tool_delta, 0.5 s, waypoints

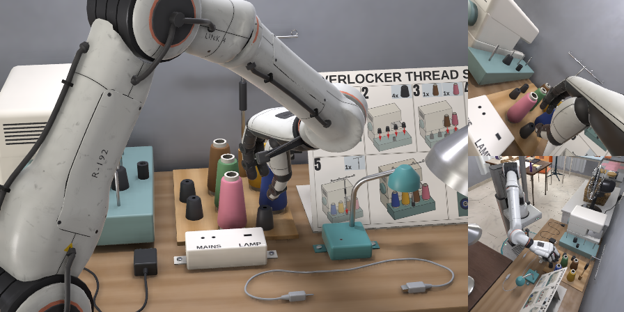R 50 645 1268, -8 94 34, -44 -33 83, 36, tips 22 38 177, 34 95 178, 9 95 178, -14 57 94, -31 55 85. Base. Camera 746, -1 43 90, 100 1 0

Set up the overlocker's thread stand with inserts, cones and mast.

R505478565499499500500t500500500i500500500m500500500r500500500l501500499 B500500500
